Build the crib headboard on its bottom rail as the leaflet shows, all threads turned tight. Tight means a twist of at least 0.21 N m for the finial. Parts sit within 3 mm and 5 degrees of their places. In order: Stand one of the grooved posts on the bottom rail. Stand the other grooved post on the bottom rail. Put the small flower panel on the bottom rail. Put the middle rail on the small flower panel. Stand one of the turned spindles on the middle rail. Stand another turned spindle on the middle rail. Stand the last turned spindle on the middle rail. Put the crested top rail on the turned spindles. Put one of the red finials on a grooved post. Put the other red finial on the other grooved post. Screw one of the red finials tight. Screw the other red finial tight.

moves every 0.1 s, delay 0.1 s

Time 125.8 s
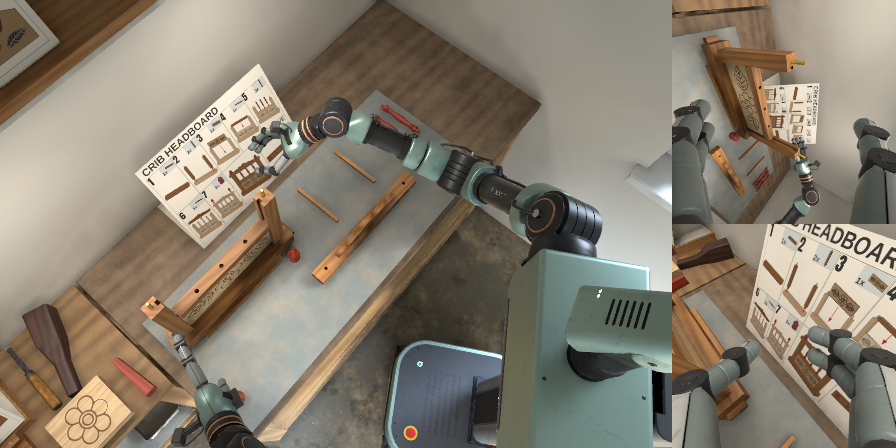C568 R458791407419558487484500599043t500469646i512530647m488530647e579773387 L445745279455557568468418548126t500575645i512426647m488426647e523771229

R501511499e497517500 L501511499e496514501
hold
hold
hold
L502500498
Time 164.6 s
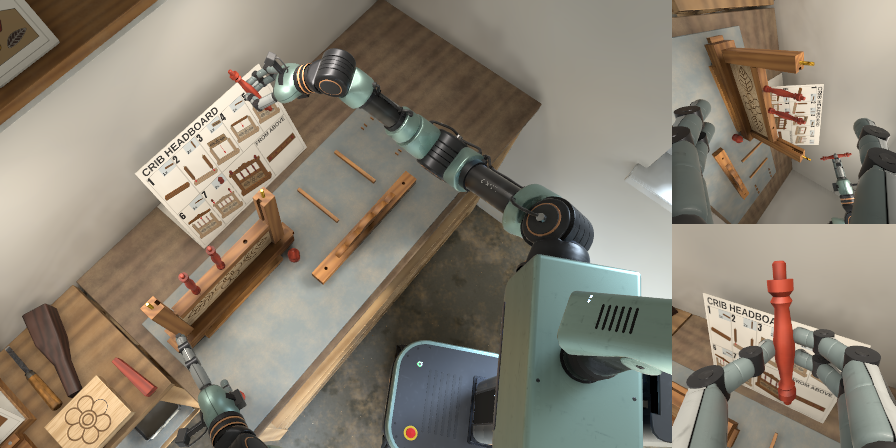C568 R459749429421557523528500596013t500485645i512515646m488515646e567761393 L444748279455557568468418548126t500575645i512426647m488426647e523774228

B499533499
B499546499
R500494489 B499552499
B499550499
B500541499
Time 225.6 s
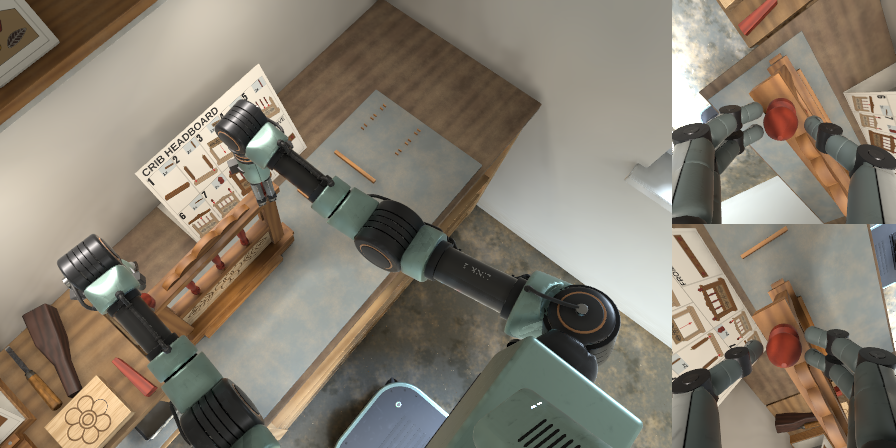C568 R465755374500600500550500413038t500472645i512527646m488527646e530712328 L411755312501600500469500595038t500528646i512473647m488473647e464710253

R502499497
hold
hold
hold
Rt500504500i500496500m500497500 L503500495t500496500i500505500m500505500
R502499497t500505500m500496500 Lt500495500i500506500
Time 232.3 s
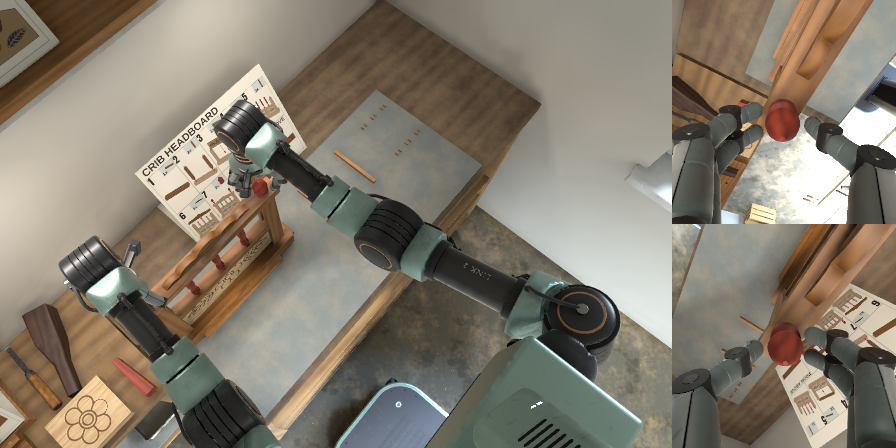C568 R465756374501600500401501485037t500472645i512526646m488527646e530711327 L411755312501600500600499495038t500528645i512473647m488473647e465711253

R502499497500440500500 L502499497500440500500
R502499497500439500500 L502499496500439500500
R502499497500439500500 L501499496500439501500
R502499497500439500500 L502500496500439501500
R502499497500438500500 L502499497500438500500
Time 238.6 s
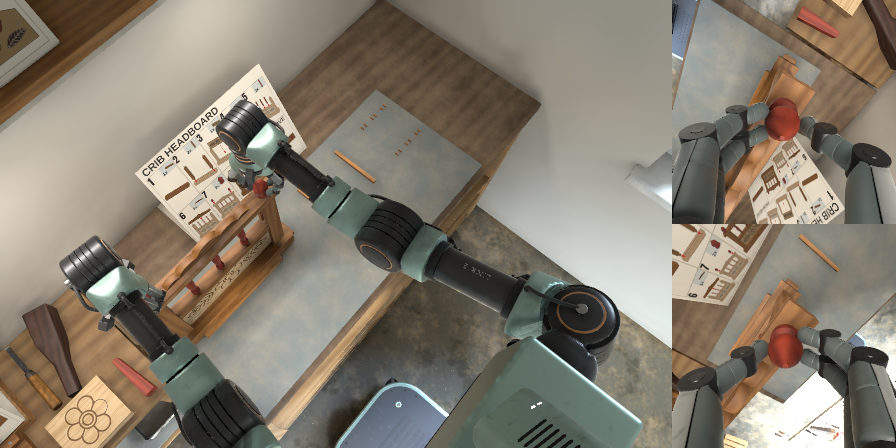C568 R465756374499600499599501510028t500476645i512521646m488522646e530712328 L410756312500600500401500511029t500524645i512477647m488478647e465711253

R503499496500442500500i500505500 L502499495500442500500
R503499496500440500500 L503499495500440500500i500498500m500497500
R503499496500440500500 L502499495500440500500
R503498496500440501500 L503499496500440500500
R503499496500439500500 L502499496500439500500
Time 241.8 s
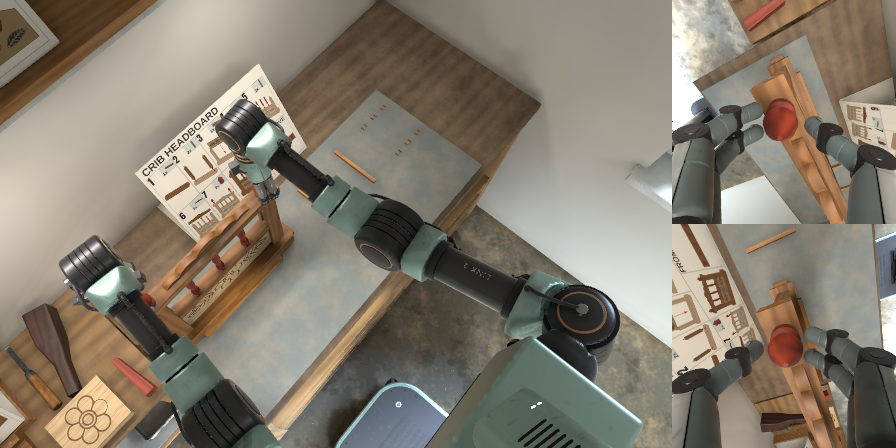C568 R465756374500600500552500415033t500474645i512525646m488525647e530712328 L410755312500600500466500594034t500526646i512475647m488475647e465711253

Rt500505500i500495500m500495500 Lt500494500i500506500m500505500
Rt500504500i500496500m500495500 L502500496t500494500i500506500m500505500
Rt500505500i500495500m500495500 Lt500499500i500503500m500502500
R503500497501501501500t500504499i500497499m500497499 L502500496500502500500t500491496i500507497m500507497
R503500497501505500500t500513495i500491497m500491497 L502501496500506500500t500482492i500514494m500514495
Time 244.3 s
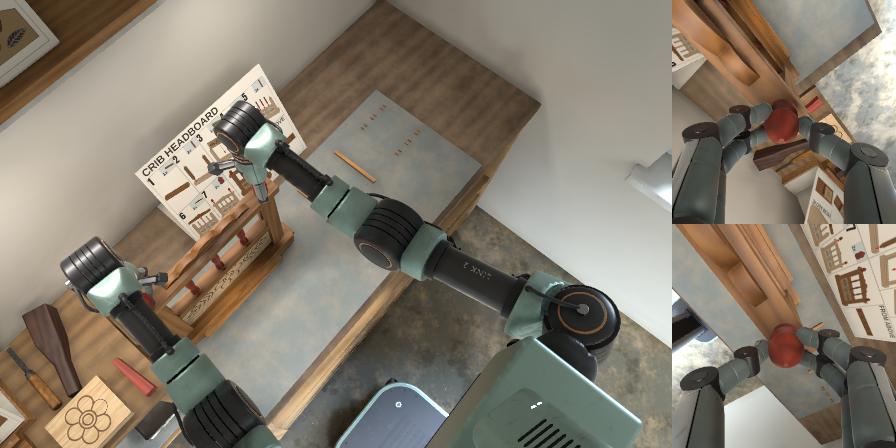C568 R464757374500600499488501599021t500480645i512519646m488518646e530711328 L410756311500600500491500400022t500520645i512481646m488481646e465712253

R503499497500558500500 L502499496500558500500
R502499497500557500500 L502499497500557500500
R502499497500557500500 L502499497500558500500
R502499497500559500500 L502499497500559500500
R503499497500558500500 L502499497500557500500
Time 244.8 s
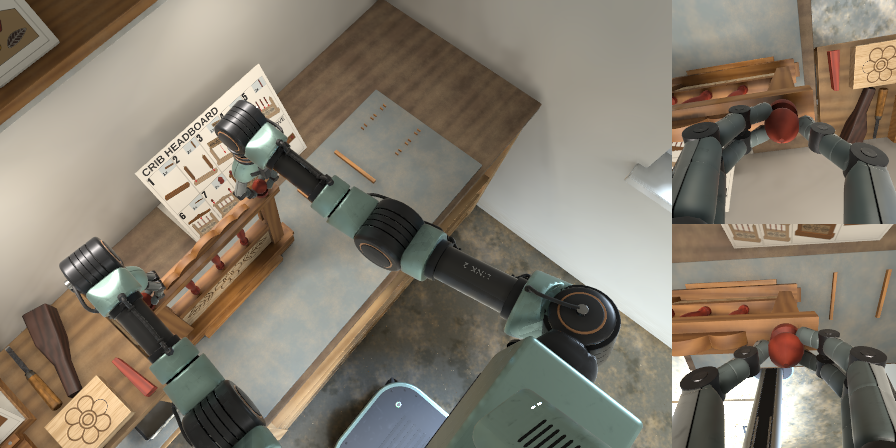C568 R464757374500600499579501562021t500480645i512519646m488518646e530711328 L410756311500600500410500456022t500520645i512481646m488481646e465711253

R503499497501557500500 L502499497500557500500
R503499497501548500500 L502499497500549501500
R502499497500538500500 L502499496500538501500
R502499497500522500500 L503499496500522500500
hold
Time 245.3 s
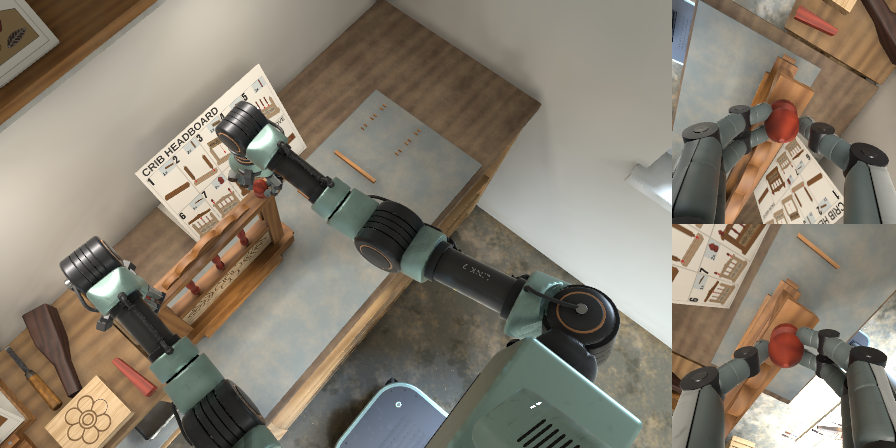C568 R464757374499600500598501482021t500480645i512519646m488518646e530712328 L410756312500600500408500538022t500520645i512481646m488481646e465711253

hold
hold
hold
R503498497500499500500t500518493i500487496m500486495 L502499496500499500500t500482493i500514495m500514495
R503498497500496500500t500506498i500495499m500495499 L502498496500496500500t500494498i500505499m500505499
R502498497500491500500t500499500i500501500m500501500 L502498496501491501500t500501500i500499500m500499500
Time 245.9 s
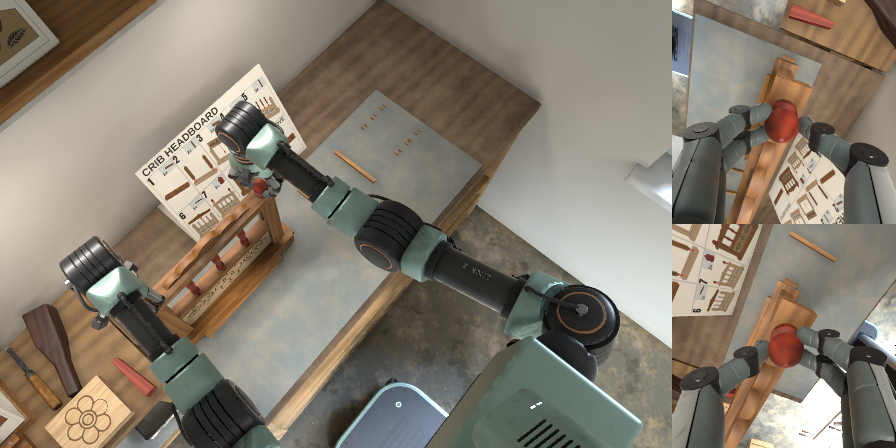C568 R465757374499600500598500481022t500480645i512519646m488519646e530712328 L410756312500600500408500539023t500521645i512481646m488480646e465711253

R502498496500484500500t500498500i500502500m500502500 L502498496501484501500t500502500i500498500m500498500
R502498496500472501500t500497500i500503500m500503500 L502498496500472500500t500503500i500497500m500497500
R503498496500460501500t500496500i500504500m500504500 L502498496500460500500t500503500i500496500m500496500
R503498497500450500500t500495500i500505500m500506500 L502499496500450500500t500505500i500494500m500495500
R503499497501443500500 L503500496500443500500
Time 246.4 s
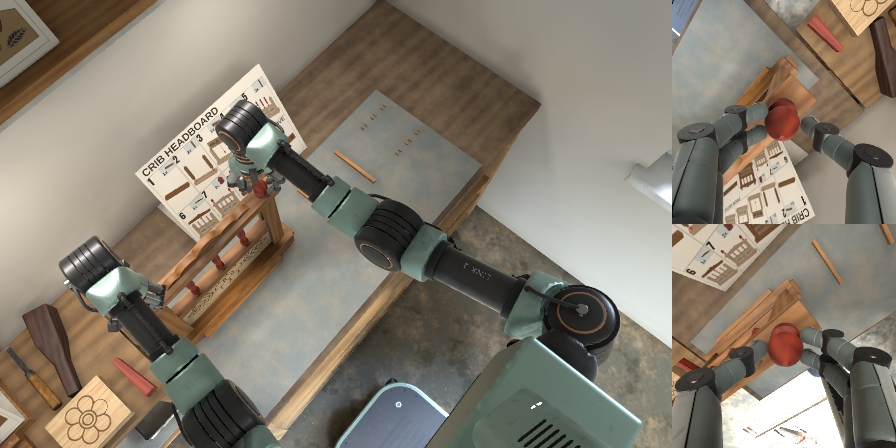C568 R465756374500600499593501537032t500475645i512524646m488524647e530711328 L410756311500600500402500483033t500526645i512476647m488475646e465711253

R502499496501440500500 L502499496501440500500i500497500m500498500
R502500495500439500500 L502499495501439500500
R502498496500439500500 L502499495500439500500
R503498497500439500500 L503499496500439500500
R504499497500439500500 L503499497500439500500
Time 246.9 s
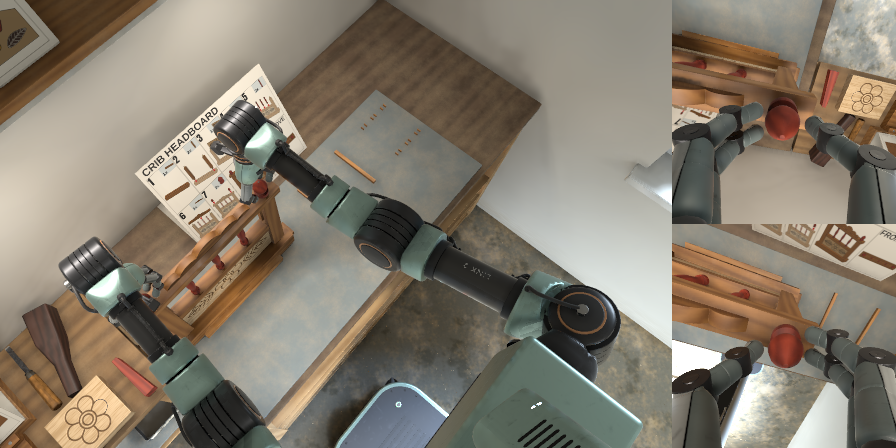C568 R464756373500600499512501599037t500472645i512527646m488527647e530711328 L410756311500600500468500405038t500528645i512473647m488473646e465711253

R504499497500440500500 L503499497500440500500
R503499497500439500500 L502499496500439500500
R502499497500440500500 L502499496500440500500
R503499496500439500500 L502500496501439500500
R503499496500438500500 L503500496500438500500
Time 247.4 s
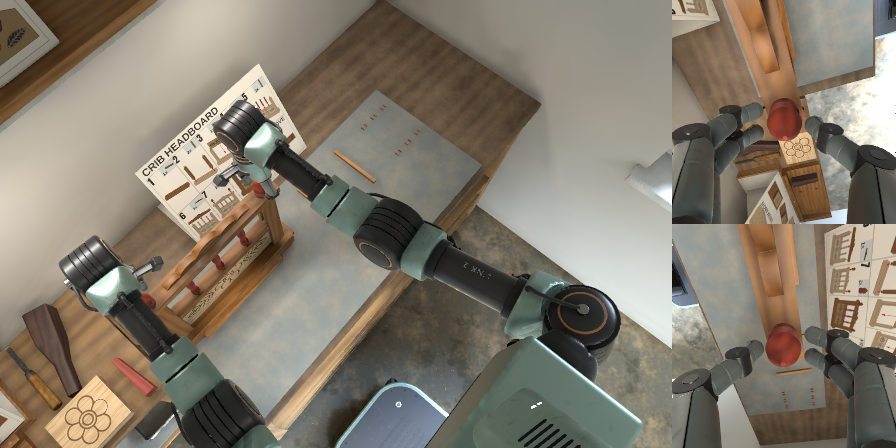C568 R465756374501600500418501557037t500472645i512527646m488527647e530711328 L411756311500600500569500428038t500528645i512473647m488473646e465711253

R503499497500439500500 L503500496500440500500
R502498498500439500500 L502498497500439501500
R503499497500439500500 L502499497500439501500
R503498497500440500500 L502499497500439500500
R502499497500439500500 L502499497501439500500
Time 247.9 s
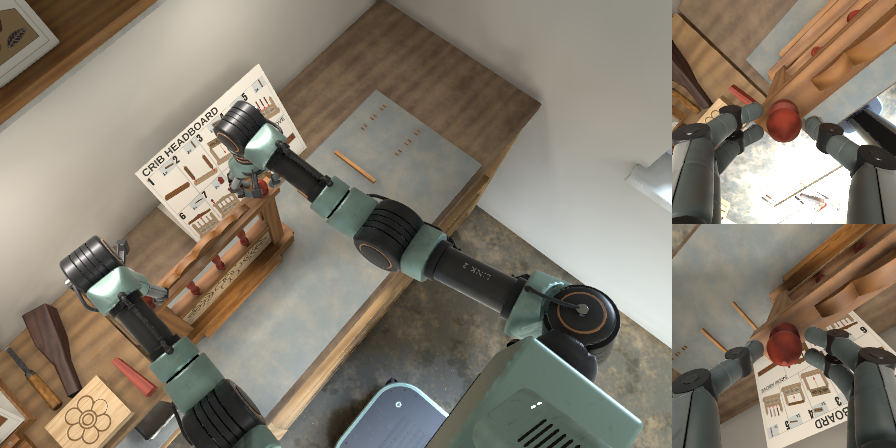C568 R465756374501600500411501454037t500472645i512527646m488527647e530712327 L411756312500600500596500527038t500528645i512473647m488473646e465711253

R502499497500440500500 L502499496501440500500
R502499497500438500500 L502500496500438500500
R502499497500438500500 L502499496500438500500
R502499497500440500500 L502499497500440500500
R502499496500442500500 L502499496500442500500
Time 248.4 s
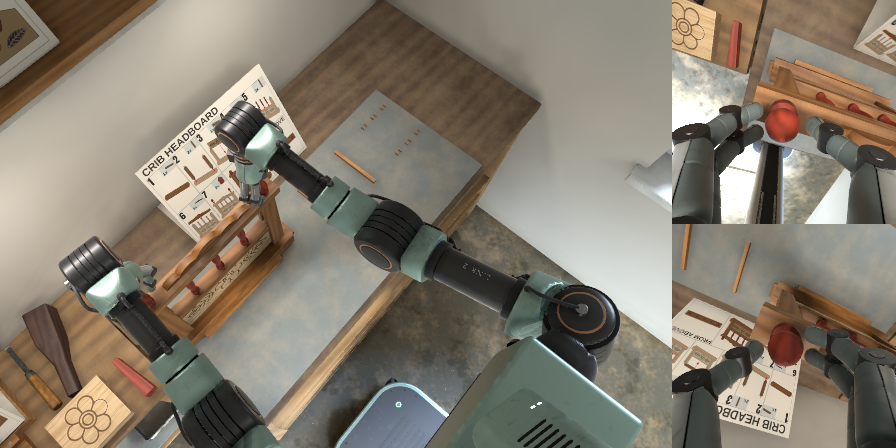C568 R465756374500600501499501400037t500472645i512527646m488527647e530712327 L411756312500600500522500598038t500528645i512473647m488473646e465711253

R502499496500450501500 L501498496500450500500
R502499496500460501500 L502499496500460500500
R502499497500478500500 L502499496500478500500
hold
R502498497501499500500
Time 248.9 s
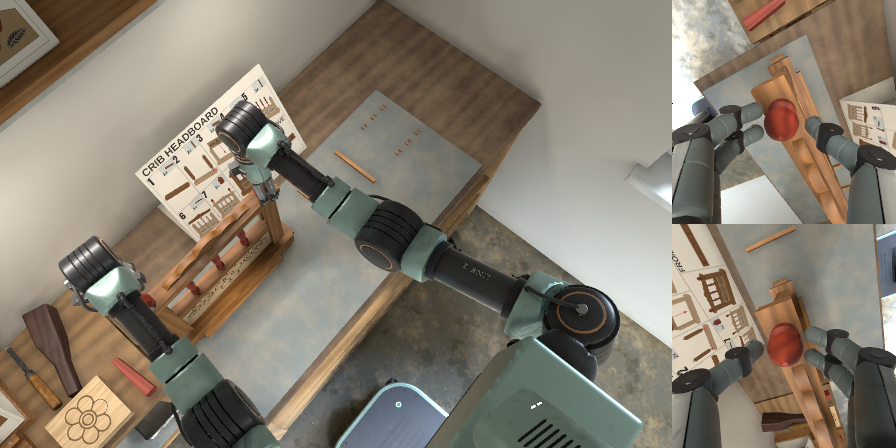C568 R464756374499600500553500415037t500472645i512527646m488527647e530712328 L410756312500600500465500594038t500528645i512473647m488473646e465711253

hold
hold
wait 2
Rt500504500i500495500m500495500 Lt500496500i500505500m500505500
R503499497
Rt500504500m500495500 Lt500496500i500505500
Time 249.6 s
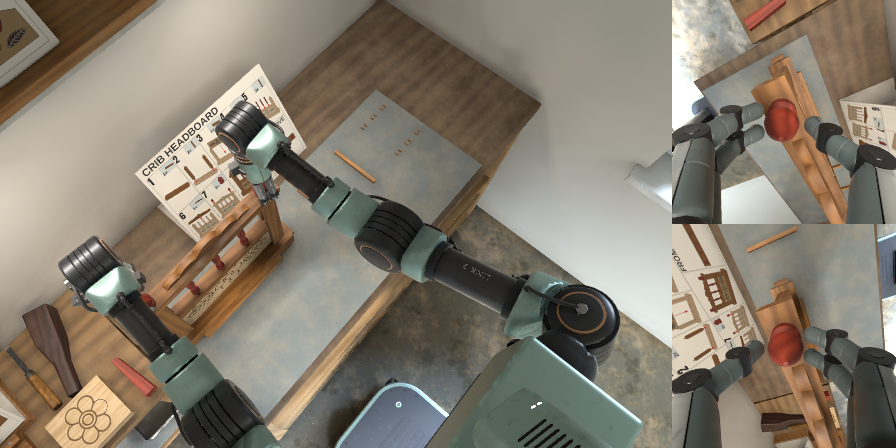C568 R465756374499600501553501415032t500475645i512524646m488524647e530713327 L410756312500600500466500594033t500526645i512476647m488476646e465711253

Rt500504500i500495500m500495500 Lt500496500i500505500m500505500
Rt500504500i500495500m500495500 L502499497t500496500i500505500m500505500
Rt500499500m500495500 Lt500496500i500505500m500501500
Rt500504499m500497499 Lt500492498i500506498m500506498
Rt500514495i500491497m500491497 Lt500483493i500513495m500513495
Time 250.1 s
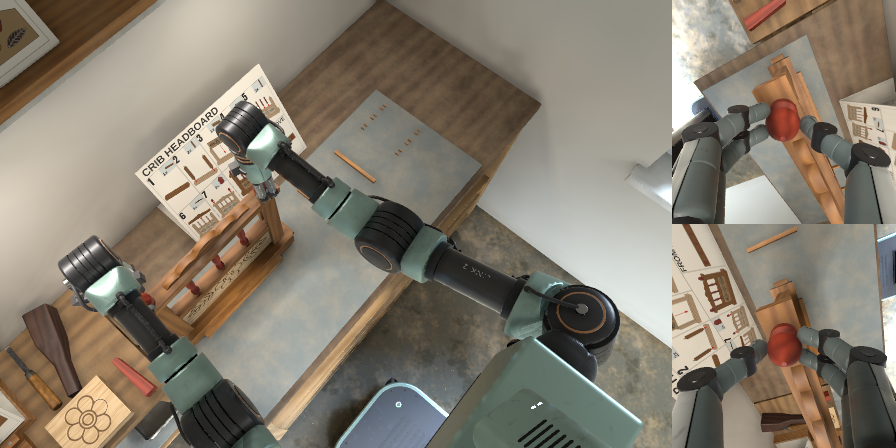C568 R465756374499600501553501415026t500476646i512520647m488520647e530713327 L410756312500600500466500594026t500523646i512480647m488479647e464710253

Rt500523490i500485494m500485494 Lt500480491i500516493m500516494
Rt500525489i500483493m500483493 Li500515494
Ri500482493m500482493 Lt500480492i500516494m500517494
Li500517494
Rt500523490 L503499496t500480492m500518494
R502499497
R502499497500501500500 Lt500479491i500518493
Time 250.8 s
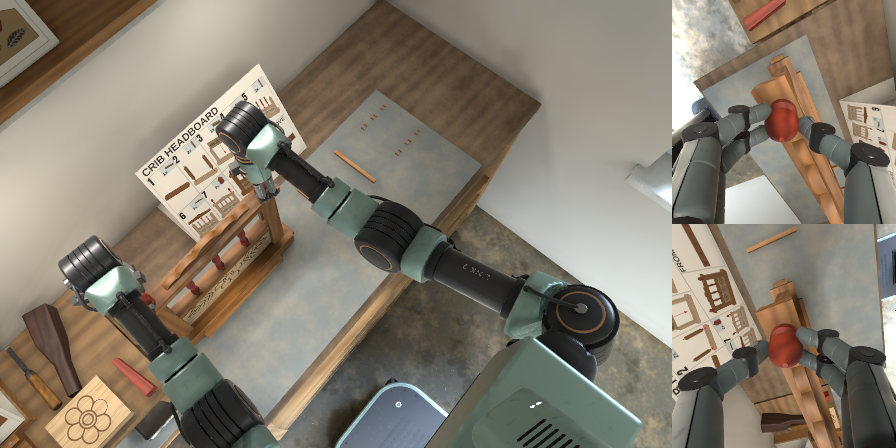C568 R465756374499600501553501415022t500479644i512519646m488519646e530713327 L410756312500600500466500594024t500521645i512481646m488480646e465710253

R502499496500503500500 L502500496500502501500m500519493
R503499497500510500500 L502500496500511501500t500478490
R503499497500522500500 L502500496500523500500i500519493
R502499497500536500500 L502500496500536500500t500477490m500519493
R502499497501547500500 L502500496500547500500
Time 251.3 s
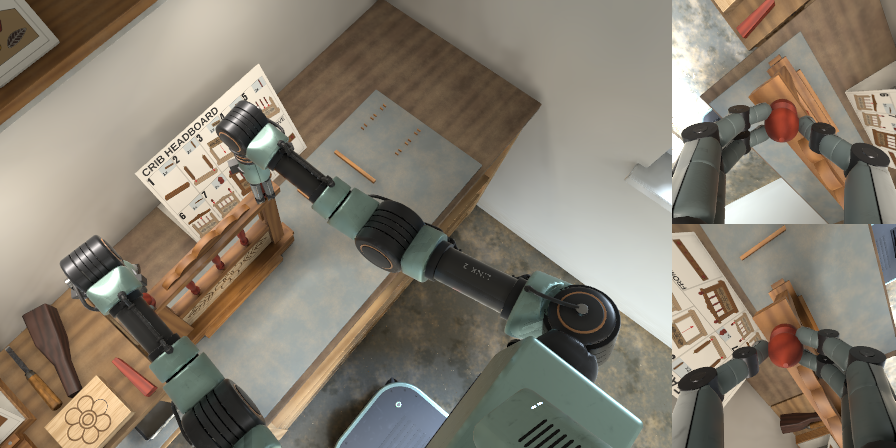C568 R465756374500600500525500403022t500480644i512519646m488519646e530712328 L410756312500600500495500600023t500521645i512481646m488480646e465710253

R503499497501554500500 L503500495500554500500
R503499497500557500500 L503500495500557500500
R503499497500559500500 L503500496500559500500
R502499497500558500500 L502500496500558500500
R502500496501558500500 L502500496500558500500
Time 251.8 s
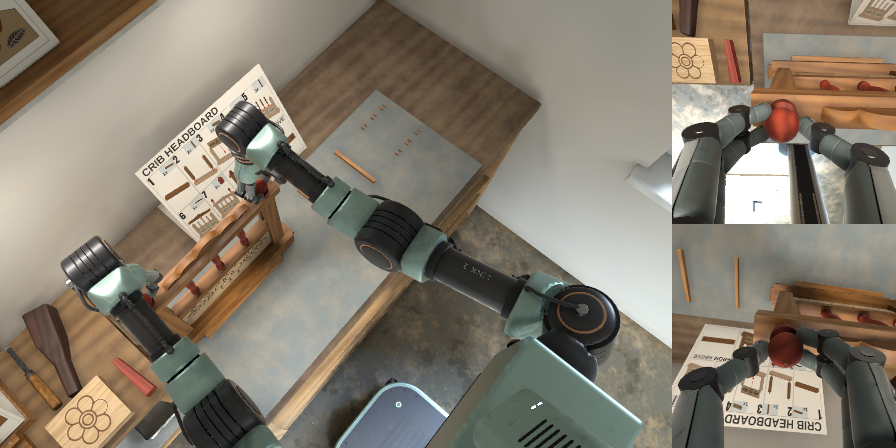C568 R465756374500600500432500426022t500480644i512519646m488519646e530712327 L411756312500600500581500559023t500520645i512481646m488480646e465711253

R502499496501558500500 L502500496500558499500
R503499496500558500500 L502500496500558499500
R502499497500558500500 L501500496501559500500
R502499497500558500500 L502500496501559500500
R502499497500559500500 L502500496500558500500
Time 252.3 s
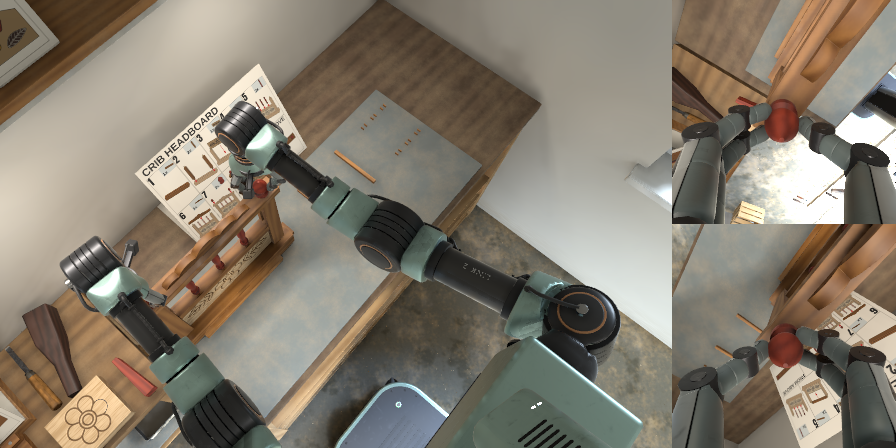C568 R465757374501600500402501519022t500480644i512519646m488519646e530712327 L411756312500600500592500460023t500521645i512481646m488480646e465712253

R502499496500558500500 L502500496500557500500
R502499497500558500500 L501500496500558500500
R502499497500557500500 L501500496500557500500
R502499497500558500500 L501500496500558500500
R502499497500558500500 L502500496500558500500
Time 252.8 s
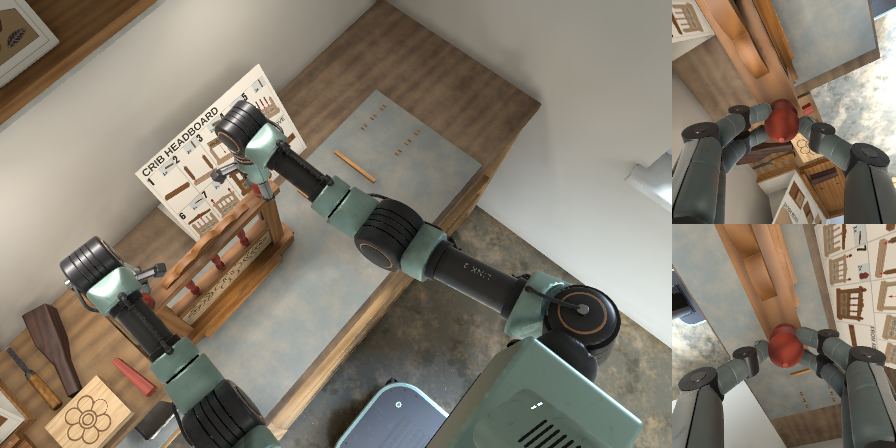C568 R465757374500600499467501594022t500480644i512519646m488519646e530711328 L410756311500600499514499401023t500521645i512481646m488480646e465711253

R502499497500557500500 L502500497500558500500
R502499497500558499500 L502500497500559500500
R503499497500558499500 L502500497500558500500
R503499497500552500500 L502500497500552500500
R503499497501544500500 L502500497500544500500
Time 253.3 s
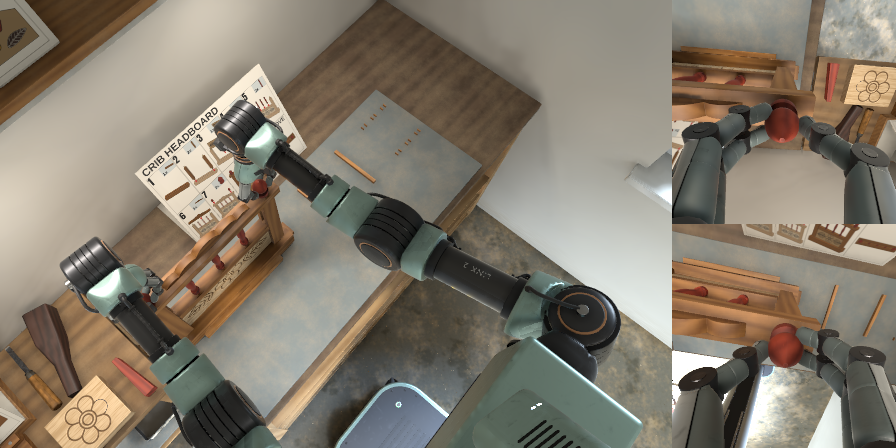C568 R464757374500600499561501580021t500480644i512519646m488519646e530711328 L410756311499600500424499435023t500520645i512481646m488481646e465712253

R503499497500531500500 L502499497500531500500
R503499497500515500500 L502499497500515500500
hold
hold
R503499497500509500500 L502499496500509500500
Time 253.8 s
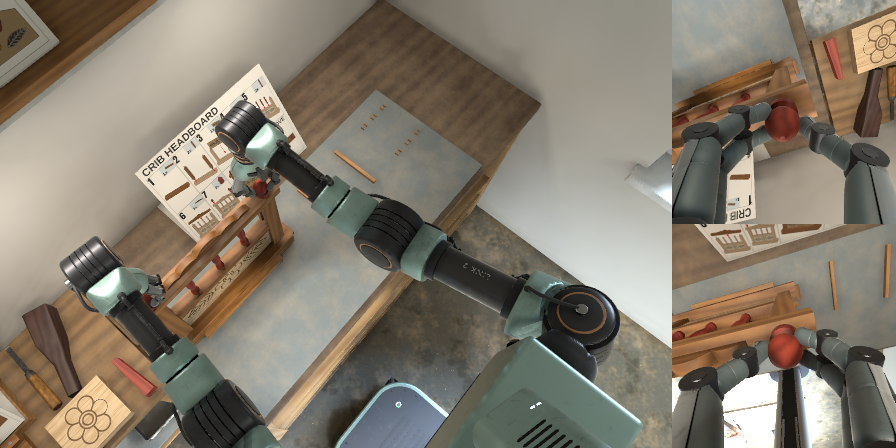C568 R465757374500600499580501561021t500480644i512517646m488519646e530712328 L410756311500600500410500457022t500521645i512481646m488482646e465711253

R503499497500517500500 L502499496500517500500
R503499497500514500500 L502499496501514500500
Lm500515494
L502499496
hold
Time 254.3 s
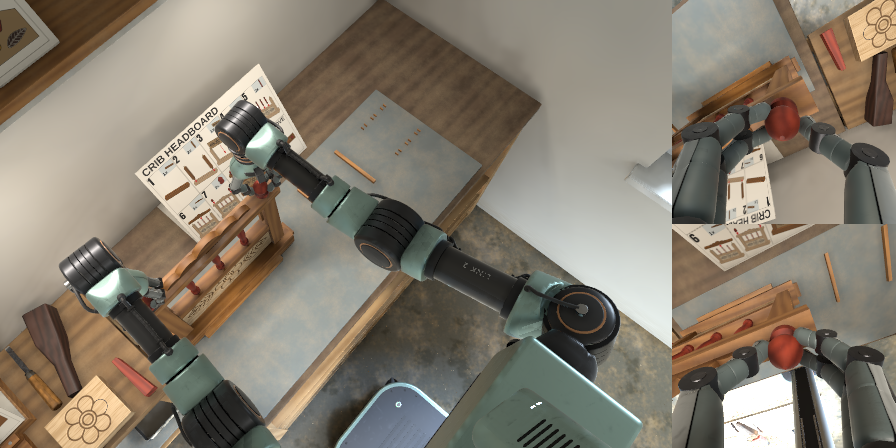C568 R465757374500600499588501548022t500479645i512517646m488519646e530711328 L410756312500600500404500471023t500521645i512480646m488482646e465712253

Rt500517493i500489496m500486495 Lt500483493i500515494m500512496
Rt500506498i500496499m500495499 Lt500494498i500505499m500504499
Rt500499500i500501500m500501500 Lt500501500i500499500m500499500
Rt500498500i500502500m500502500 Lt500502500i500498500m500498500
Rt500498500i500503500m500503500 Lt500503500i500497500m500497500
R502499496t500497500i500504500m500504500 Lt500504500i500496500m500496500
Rt500492500i500511500m500509500 Lt500508500i500492500m500490500
Rt500492500 Lt500506501
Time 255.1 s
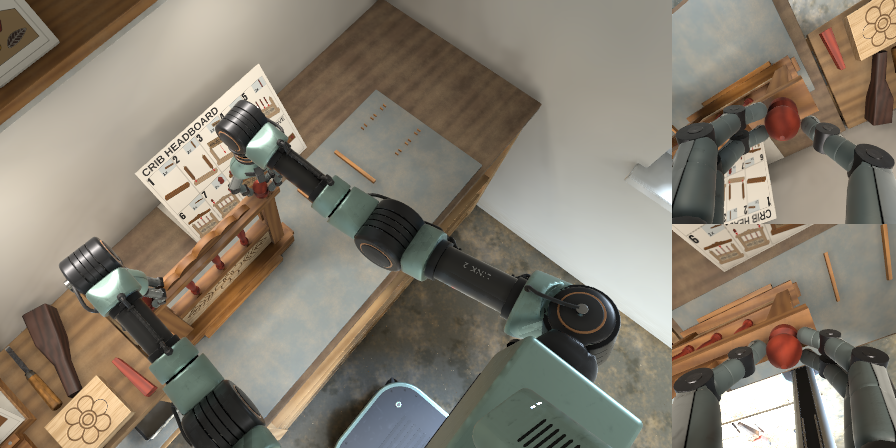C568 R465757374500600499588501547032t500474645i512522646m488524646e530712328 L410756312500600500404500472034t500527645i512474647m488477646e465711253

Rt500495500
Ri500503500 Li500498500m500497501
Lt500501500
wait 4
R503491497 L502492496
R503482497500501501500 L502484497
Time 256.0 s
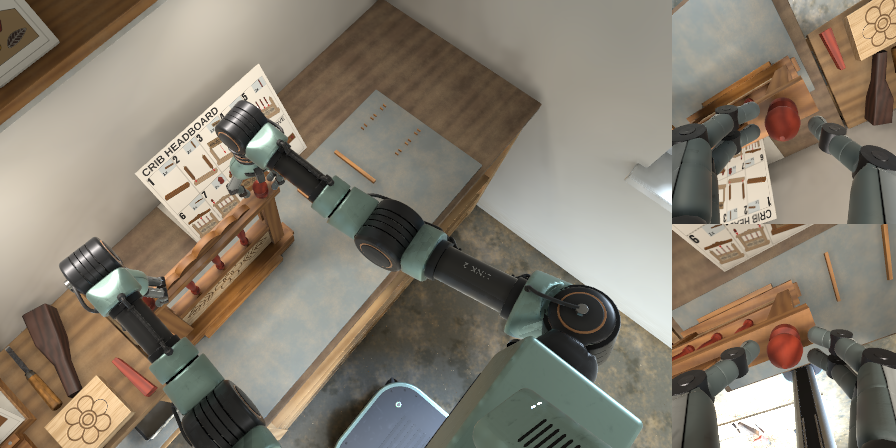C568 R465756374500600499588501547044t500469645i512529646m488530646e530711328 L410756311500600500404500472044t500531646i512470647m488470647e465711253

R504474500499503502500 L503475501503502501500
R506473502497505505500 L504474505507503501500
R508483508495508512500 L504483511515505501500
R509496510493510518500 L504495513521506502500
R508502506495507521500 L502500507524506503500
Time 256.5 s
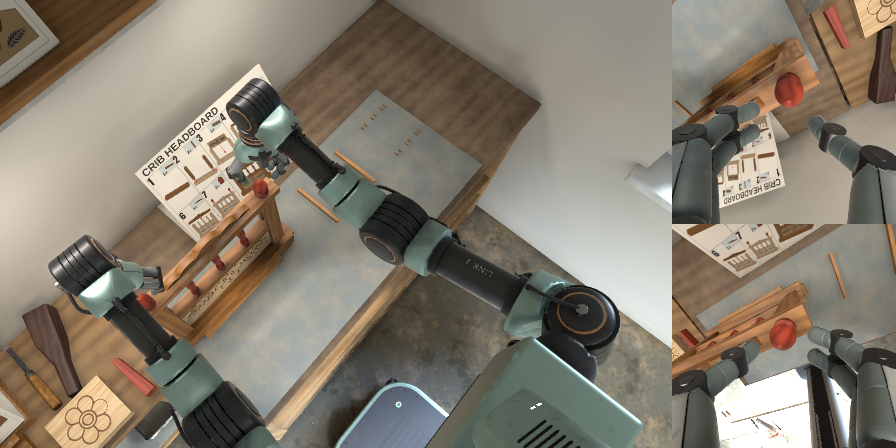C568 R466747377484598493591518537044t500469645i512529646m488530646e535716332 L411747317498598519402502479044t500531646i512470647m488470647e465716251

R505500498498502523500 L501499497523504504500
R507501490503499522500 L500497483521503505500
R511502487507498521500 L502495470519502506500
R516504484510498520500 L507494463517502507500
R522503480512498519500 L514497461515501509500
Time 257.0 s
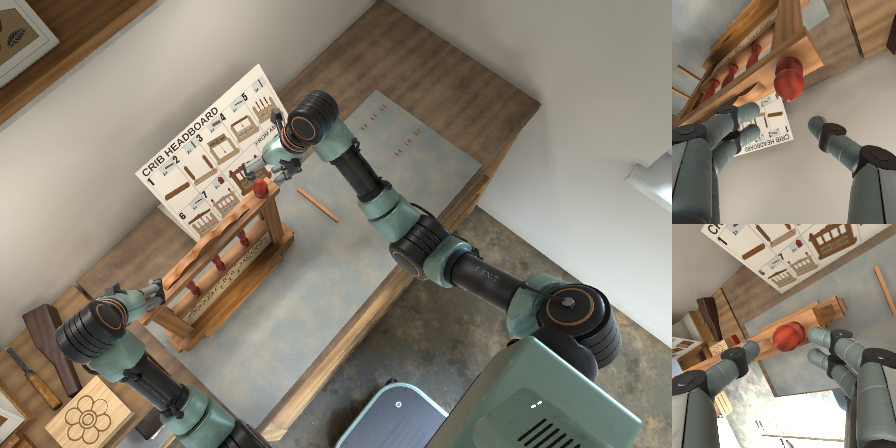C568 R470748374448585499578548539044t500469645i512529646m488530646e551741329 L412745310491585553401499484044t500531646i512470647m488470647e468740235

R527502474514497518500 L522500460514501511500
R532497467515497518500 L532500462514501512500
R533493462514496517500 L539500465514501512500
R531490462512496514500 L540499471513501510500
R524489467509497511500 L535496479512501508500
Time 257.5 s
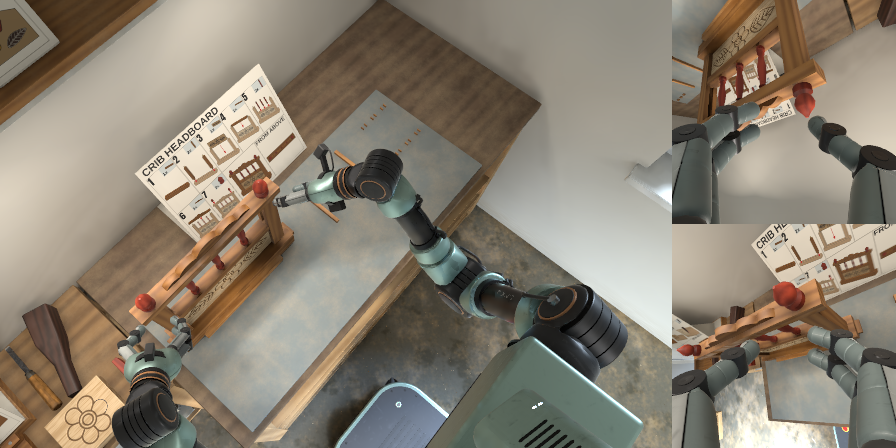C568 R485746359424564514559558556044t500469645i512529646m488530646e576763316 L428744292476566571403482483044t500531646i512470647m488470647e482762209

R516492477506498507500 L524496487509501505500
R509495484504498504500 L515498492506501503500
R503497491 L507499495
L502499497501500501500
R500499498500500500500
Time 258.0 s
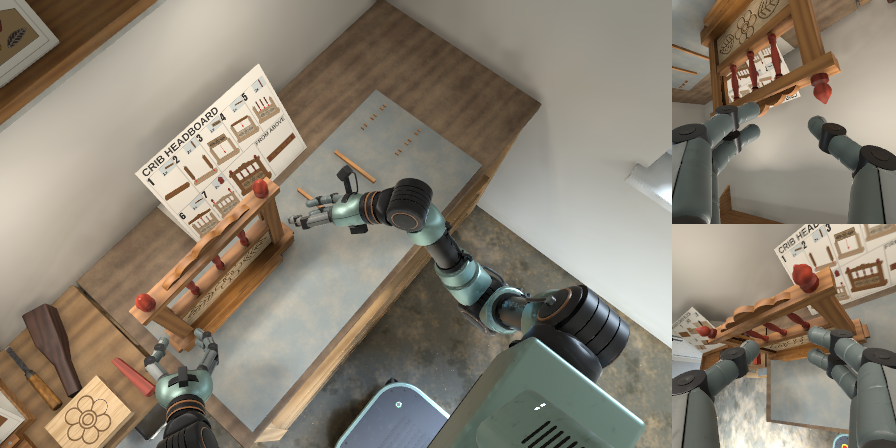C568 R490743352420557516553558562044t500469645i512529646m488530646e583766310 L436743289473557577404478482044t500531646i512470647m488470647e489766201

R501499498
hold
hold
R499500499 L500500497
L499501496
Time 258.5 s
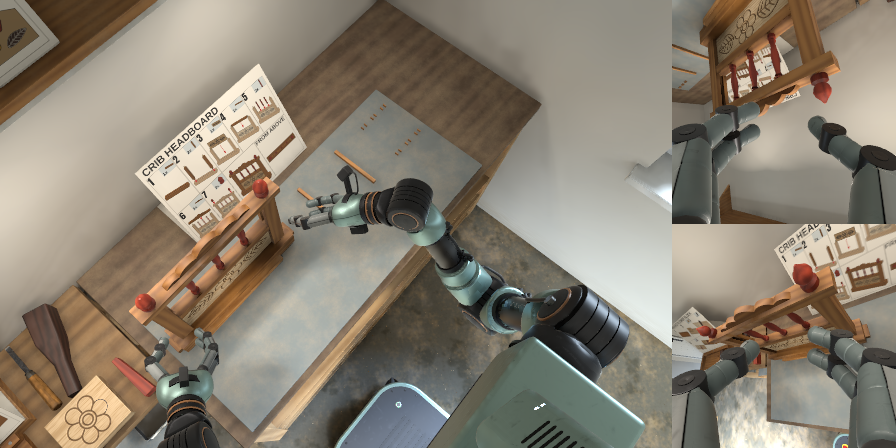C568 R490743352419557516553558562044t500469645i512529646m488530646e584766311 L436743289473557577404478482044t500531646i512470647m488470647e489766201

hold
hold
R500499499
hold
hold
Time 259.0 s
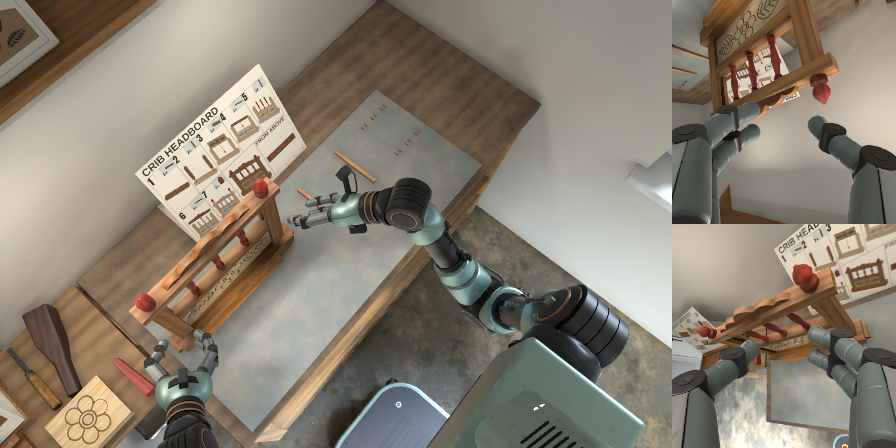C568 R490743352419557516553558562044t500469645i512529646m488530646e584766311 L436743289473557577404478482044t500531646i512470647m488470647e489766200

hold
hold
hold
hold
hold
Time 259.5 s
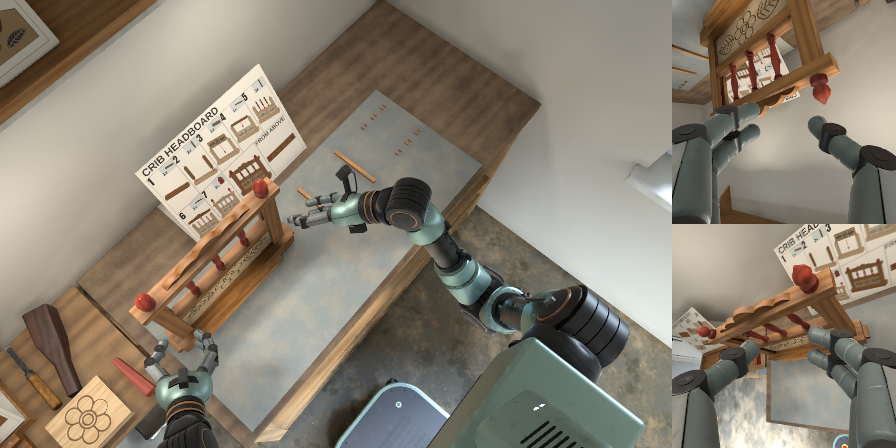C568 R490743352420557516553558562044t500469645i512529646m488530646e584766311 L436743289473557577404478482044t500531646i512470647m488470647e489766200

hold
hold
hold
hold
hold
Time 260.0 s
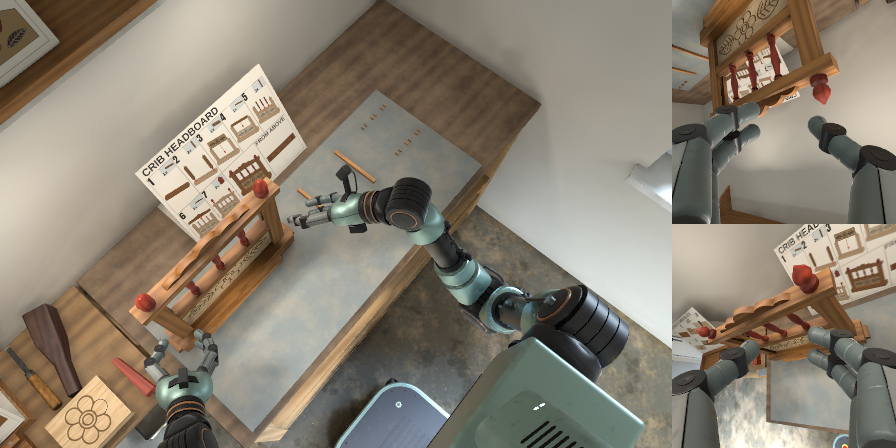C568 R490743352419557516553558562044t500469645i512529646m488530646e584766311 L436743289473557577404478482044t500531646i512470647m488470647e489766200

done
